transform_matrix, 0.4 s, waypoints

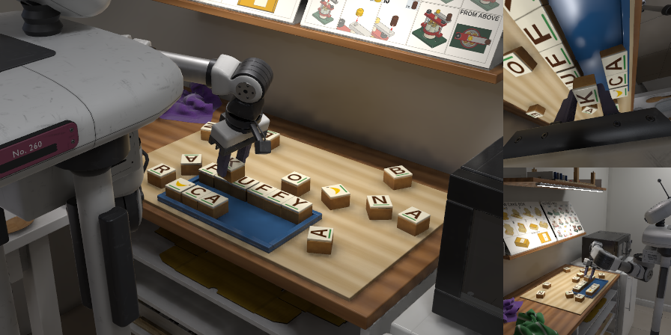R 599 43 948, 12 35 -93, -98 16 -7, 37. Base. Camera -408 -843 1624, 69 57 -45, 64 -77 0
matrix: -0.122 -0.985 0.124 0.599 -0.925 0.158 0.346 0.043 -0.360 -0.073 -0.930 0.948; gripper: 0.037
base: 0.000 0.000 0.000

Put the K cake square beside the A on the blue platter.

matrix: -0.032 -0.999 0.013 0.538 -0.950 0.035 0.309 -0.007 -0.310 -0.003 -0.951 0.946; gripper: 0.035
